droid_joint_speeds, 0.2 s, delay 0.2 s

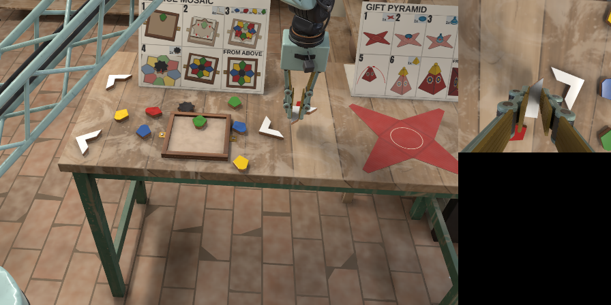R joints 42 57 72 -1 50 142, 748 -651 79, 1 -2 -100, 6 100 -2, 21. Torso joints 151. Base. Camera -282 -487 909, 71 2 -70, 5 -100 3

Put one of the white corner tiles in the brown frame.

[-0.20, -0.21, 0.53, 0.02, -0.34, 0.15, 1.00, 0.000, 0.000, 0.000, 0.00]
